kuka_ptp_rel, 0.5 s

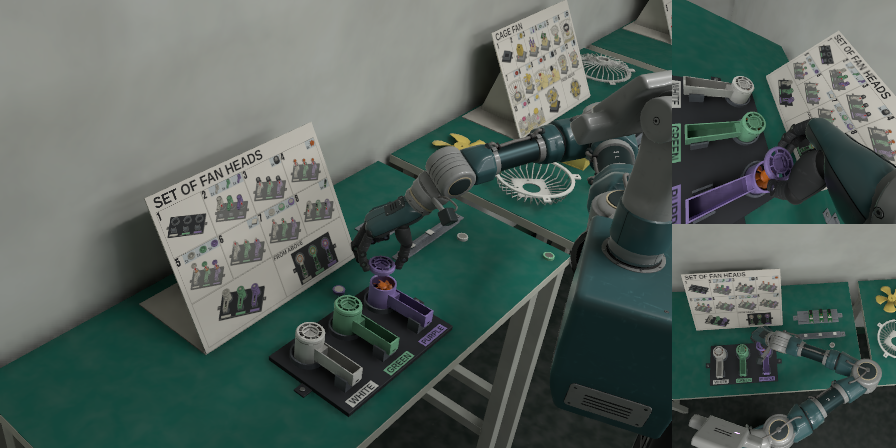R joints 85 85 -95 128 67 -47 25, 444 -245 116, 1 -1 -100, 90 43 0, 46, tips 15 14 124, 24 75 125, 6 75 125, -10 42 56, -22 42 51. Torso joints 665. Base. Camera 150 927 1035, 26 -78 -57, -93 -36 7

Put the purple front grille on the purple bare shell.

PTP_REL {A1 -2.47, A2 1.23, A3 -1.39, A4 -0.57, A5 -2.12, A6 3.34, A7 -0.66}
GRIP(30.7)
